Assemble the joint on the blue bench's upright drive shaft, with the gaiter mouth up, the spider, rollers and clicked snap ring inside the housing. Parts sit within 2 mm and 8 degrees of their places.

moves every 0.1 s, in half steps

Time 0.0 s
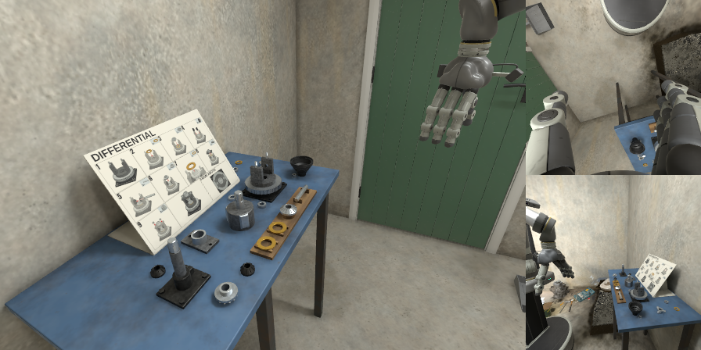C528 R619573431500600500422500438152t500408676i530590678m500590678r470590678e654483341

hold
R500496500
R500486500e500486500
R500472500e500470500
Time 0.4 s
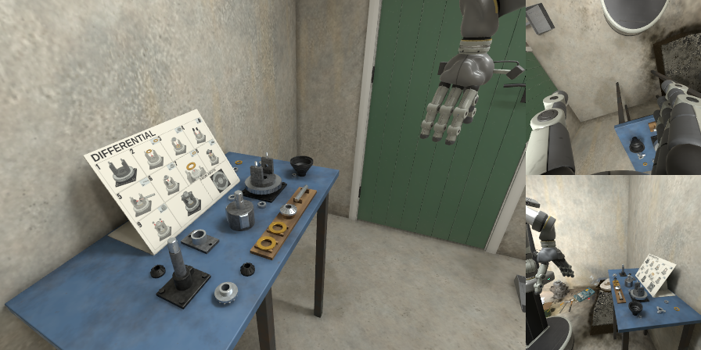C528 R619571431500600500422500438152t500408676i530590678m500590678r470590678e654482341

R500462500e500460500
R500454500e500458500
R500446500e501458498
R500452500e501460498
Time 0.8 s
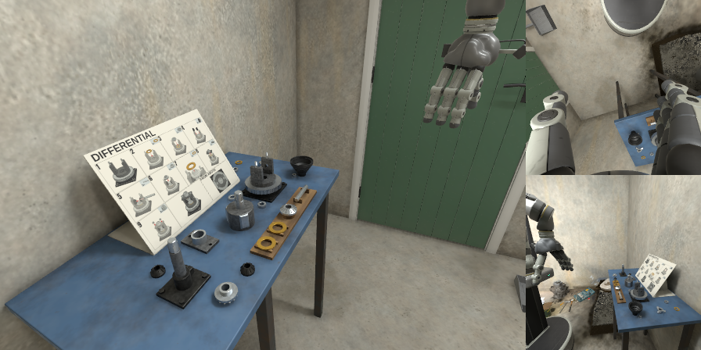C528 R619560431500600500422500438152t500408676i530590678m500590678r470590678e654473341

R500464500e500462500
R500466500e500462500
R500462500e500460500
R500458500e500460500
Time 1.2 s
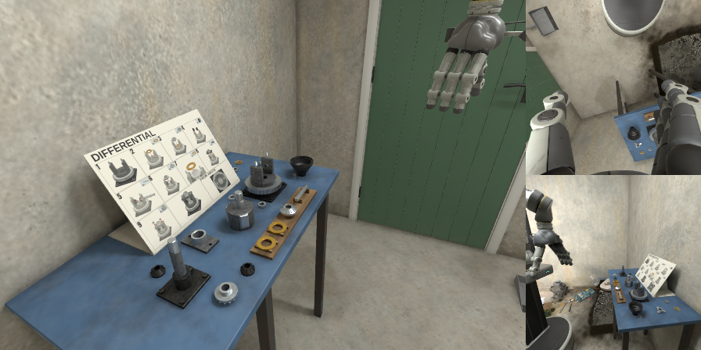C528 R619551431500600500422500438152t500408676i530590678m500590678r470590678e654464341

R500460500e500460500
R500462500e500460500
R500462500e500460500
R500460500e500460500
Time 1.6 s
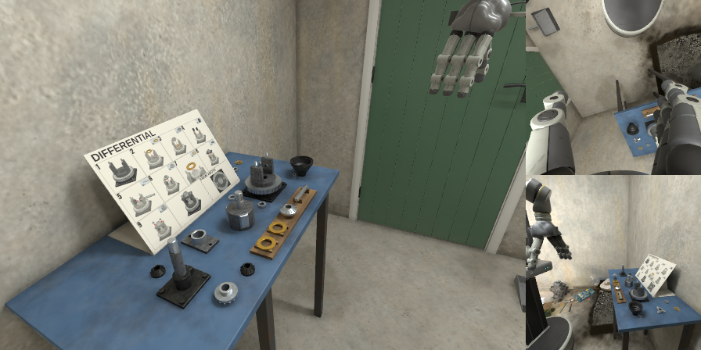C528 R619542431500600500422500438152t500408676i530590678m500590678r470590678e654455341

R500466500e500460500
R500476500e499464502
Re499480502
hold
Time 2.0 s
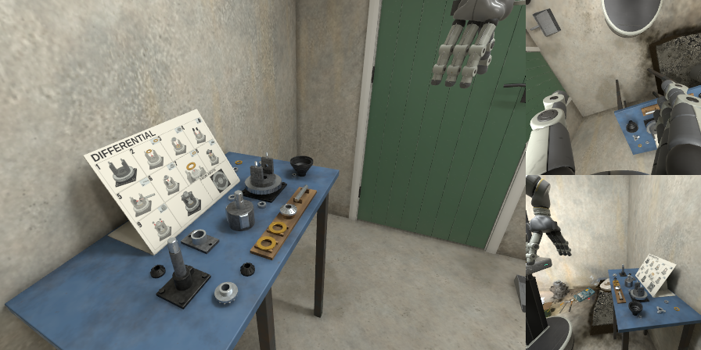C528 R619538431500600500422500438152t500408676i530590678m500590678r470590678e654448341

hold
hold
hold
hold
B504500500
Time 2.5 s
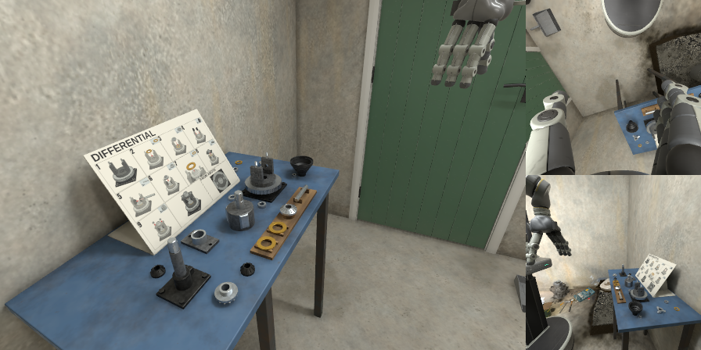C528 R619538431500600500422500438152t500408676i530590678m500590678r470590678e654448341

B512500500
R499500502 B522500500
B531500500
B539500500
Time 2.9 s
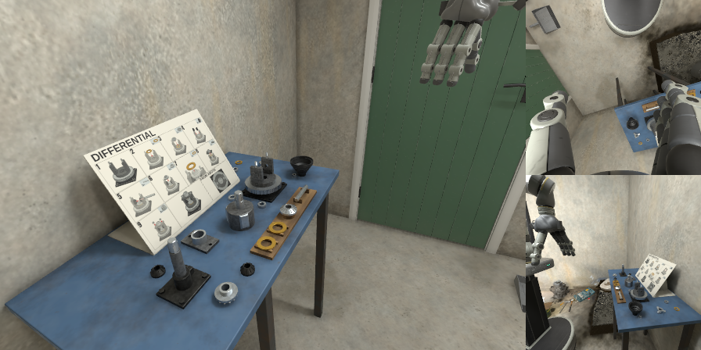C528 R613538438500600500422500438152t500408676i530590678m500590678r470590678e648448348

B546500500
B553500500
B558500500
B562500500
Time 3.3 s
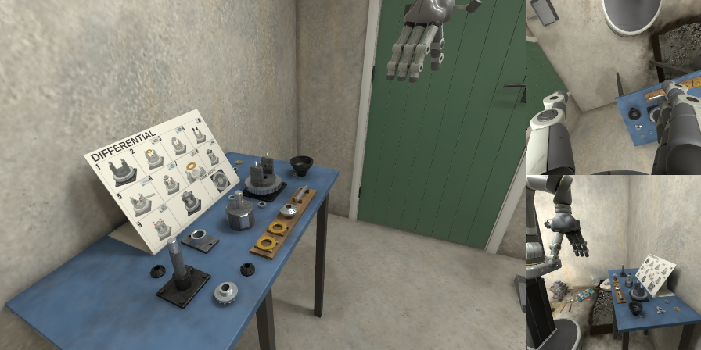C528 R599538456500600500422500438152t500408676i530590678m500590678r470590678e634448366

B565500500
B567500500
B567500499
B567500499
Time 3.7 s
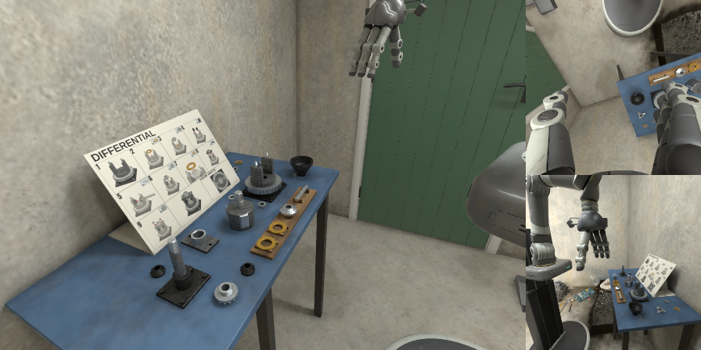C528 R581538480500600500422500438152t500408676i530590678m500590678r470590678e615448390

B564500500
B560500500
B555500500
B549500500
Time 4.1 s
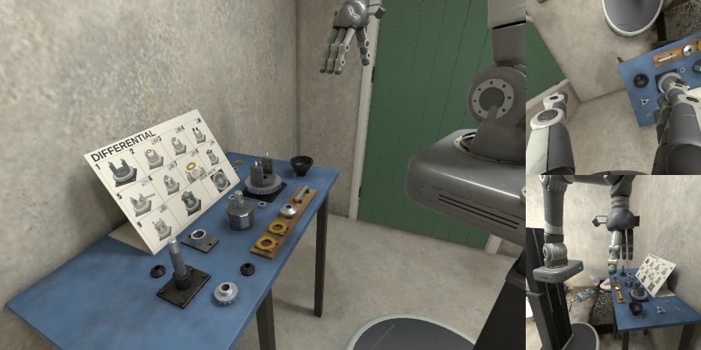C528 R564538501500600500422500438152t500408676i530590678m500590678r470590678e598448411

B542500500
B534500500
B526500500
B517500500
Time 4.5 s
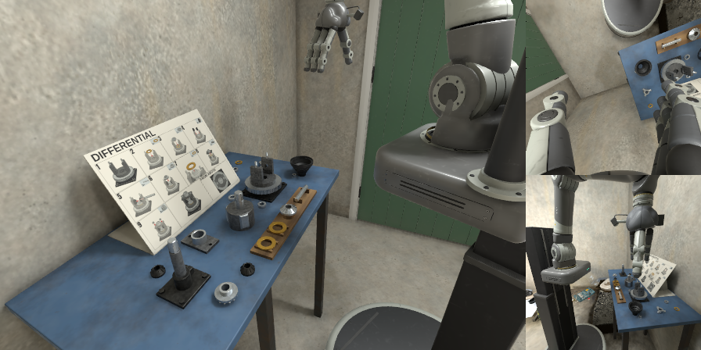C528 R554538514500600500422500438152t500408676i530590678m500590678r470590678e589448423

hold
hold
hold
hold
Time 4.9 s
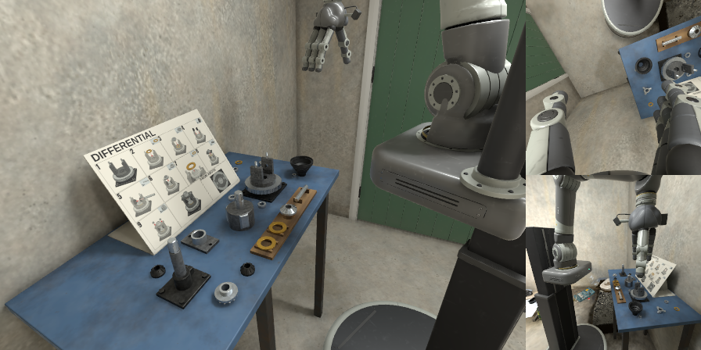C528 R553538514500600500422500438152t500408676i530590678m500590678r470590678e588448425

hold
R495494497500498500500t500506500i500494500m500494500r500494500
R491492489500496500500t500512500i500488500m500488500r500488500
R484516481500492500500i500489500m500489500r500489500
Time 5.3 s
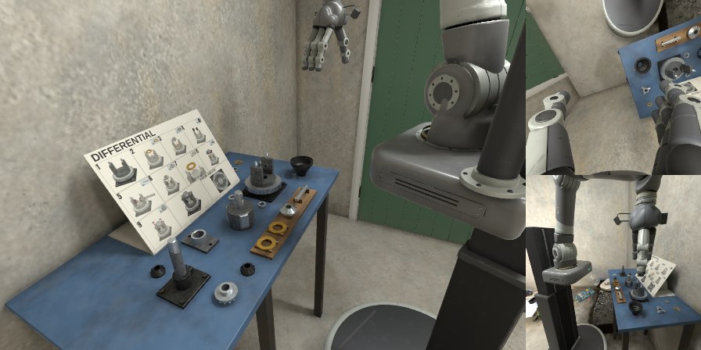C528 R552537514500600500423500437147t500413677i530584679m500584679r470584679e588448424

R477548477500486500500t500510499i500490499m500490499r500490499
R473574473500482500500t500508499i500490499m500490499r500490499
R469588471500480500500t500507500i500489500m500489500r500489500
R469594468500480500500t500506500i500488500m500488500r500488500
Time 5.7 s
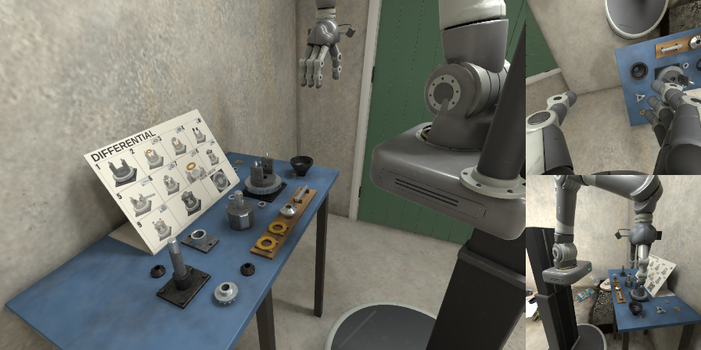C528 R546552508500600500432500427123t500424676i530570678m500570678r470570678e586448425

R469594468500478500500t500507500i500495500m500495500r500495500
R467592467502476501500t500507500i500495500m500495500r500495500
R467592467502476501500t500508499i500497500m500497500r500497500
R466590466500474500500t500501500
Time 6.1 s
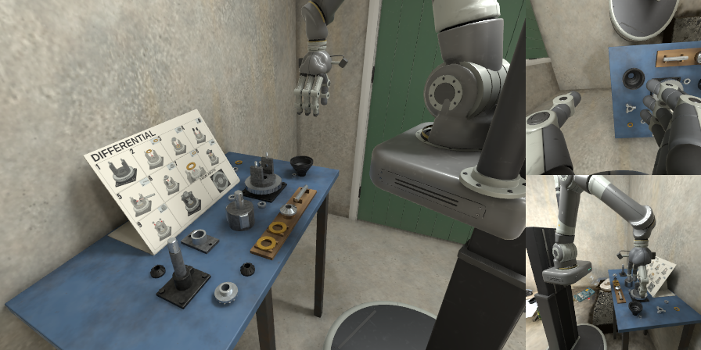C528 R539574500501600500445500416108t500432676i530563678m500563678r470563678e582450430

R462590463500472500500t500516501i500489500m500489500r500489500
R459588461499470502500t500503500i500499500m500499500r500499500
R459584458500468503500t500516500i500493500m500493500r500493500
R464582464502470501500t500497499i500505500m500505500r500505500
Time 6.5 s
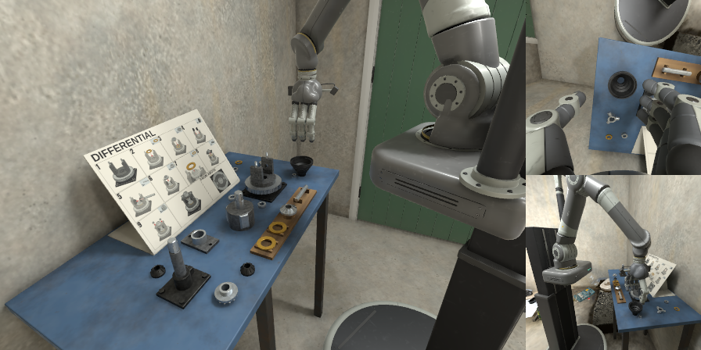C528 R530594492501600500467500406094t500440677i530558678m500558678r470558678e575455438

R469578471500474500500i500504500m500504500r500504500
R480566480500484500500
R491550491500492503500
R500526497
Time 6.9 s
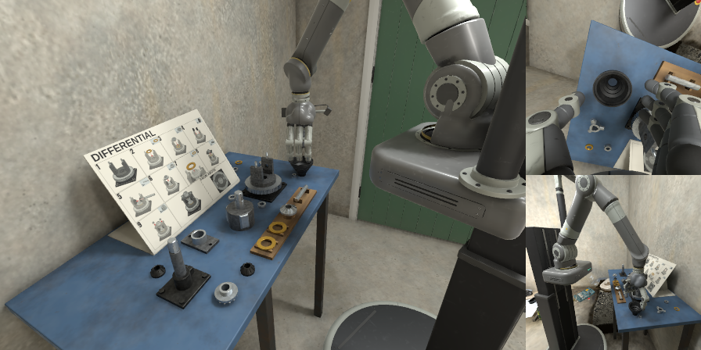C528 R525609487501600500480500402101t500437676i530561678m500561678r470561678e568461445

R503508500
R500500500
hold
hold
hold
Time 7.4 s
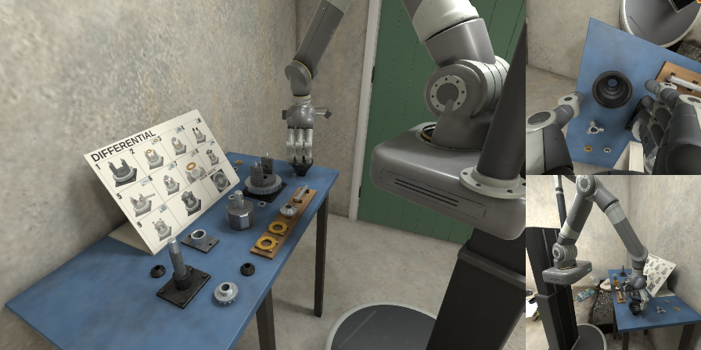C528 R525610487500600500480500402101t500437676i530561678m500561678r470561678e568462446

hold
R502512501
R503524502
R503528502
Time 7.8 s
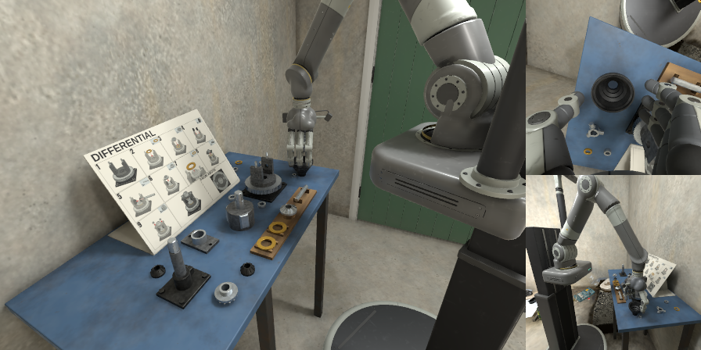C528 R525613487500600500480500402101t500437676i530561678m500561678r470561678e567463447

R502526501
R500522500
R500518500
R500510500
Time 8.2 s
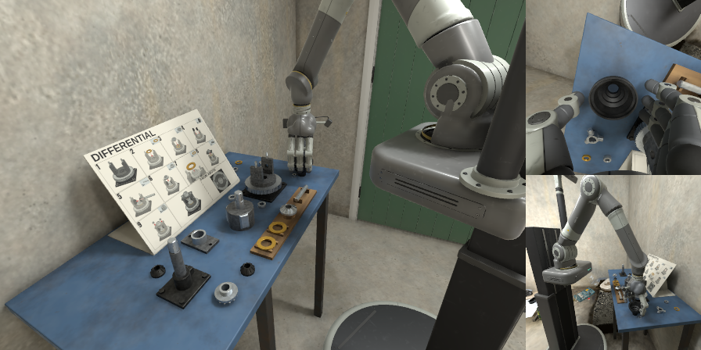C528 R525618488500600500480500402101t500437676i530561678m500561678r470561678e565466450

hold
hold
Rt500506500i500496500m500496500r500496500
Rt500514500i500488500m500488500r500488500
hold
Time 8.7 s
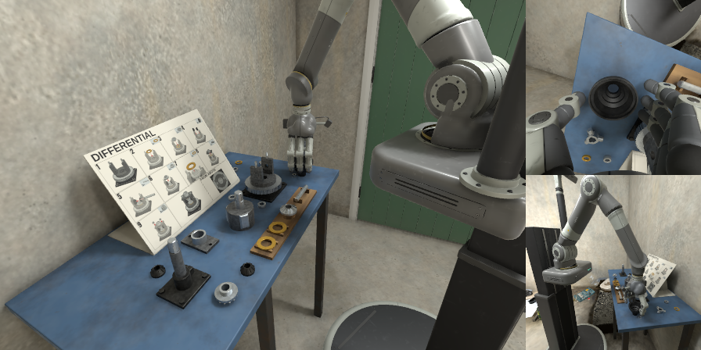C528 R525618488500600500480500402093t500441676i530558678m500558678r470558678e565466450

Rt500509500i500488500m500488500r500488500
Rt500492500i500495500m500501500r500495500
Rt500493500i500500499m500499500r500500499
Rt500501500i500499500m500498500r500499500
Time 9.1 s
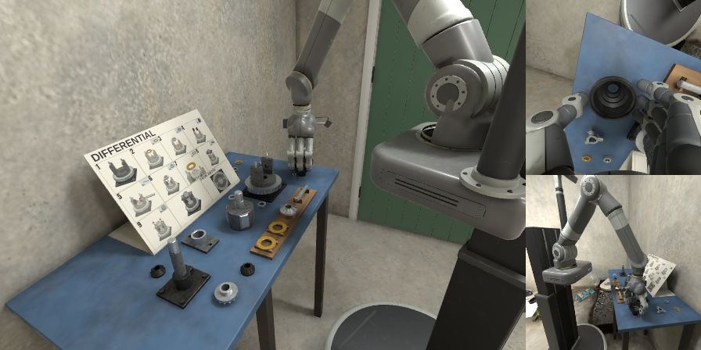C528 R525618487500600500480500402087t500442676i530548678m500552678r470548678e565466450

Rt500513499i500493499m500491499r500493499
Rt500518498i500490499m500489499r500490499
Rm500490499
Rt500516499i500492500m500484499r500492500
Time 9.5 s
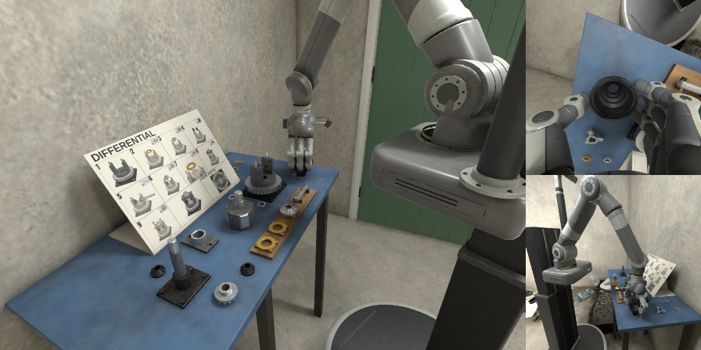C528 R525618487500600500480500402080t500448676i530542678m500551678r470542678e565466450

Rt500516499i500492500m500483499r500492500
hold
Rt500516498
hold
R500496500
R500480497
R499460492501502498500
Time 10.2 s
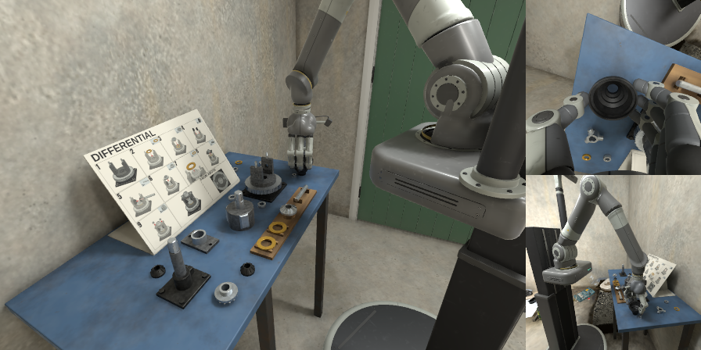C528 R525616487500600500480500402080t500447676i530541678m500550678r470541678e566465449

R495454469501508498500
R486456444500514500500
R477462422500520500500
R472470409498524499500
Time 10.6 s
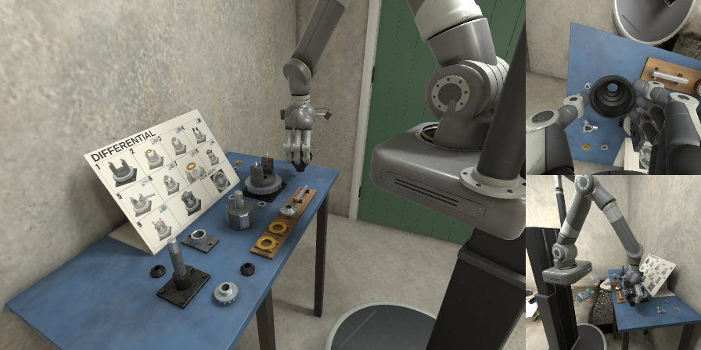C528 R522606476500600501470501405076t500449676i530540678m500548678r470540678e567458438

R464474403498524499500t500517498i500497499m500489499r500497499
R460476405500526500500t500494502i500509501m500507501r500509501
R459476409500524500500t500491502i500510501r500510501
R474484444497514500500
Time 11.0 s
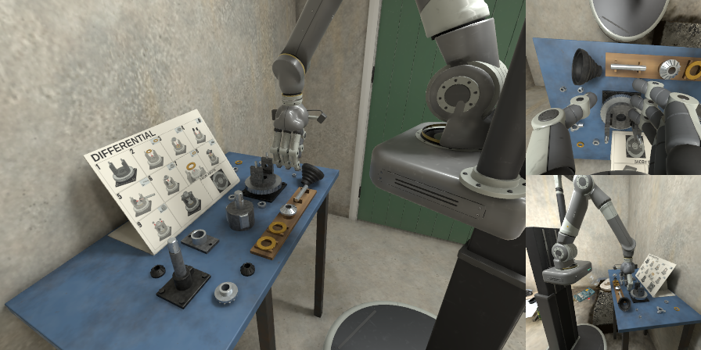C528 R514601455500600501452501412062t500457676i530542678m500542678r470542678e566453425

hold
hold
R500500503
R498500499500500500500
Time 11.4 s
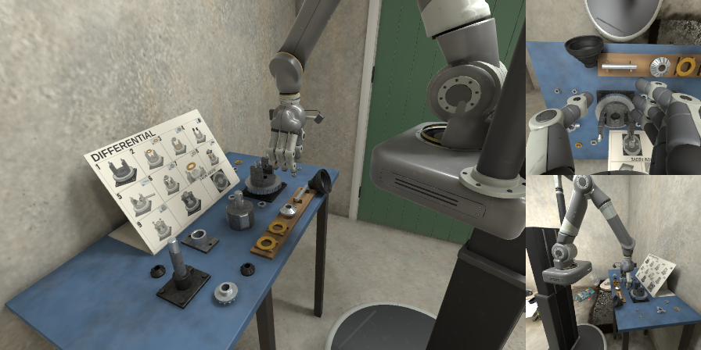C528 R513600453500600500450500413069t500453676i530545678m500545678r470545678e566453424

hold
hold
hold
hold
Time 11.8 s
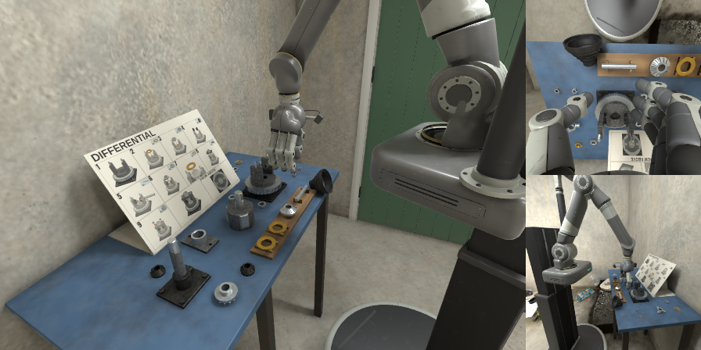C528 R513600453500600500450500413069t500453676i530545678m500545678r470545678e566453424

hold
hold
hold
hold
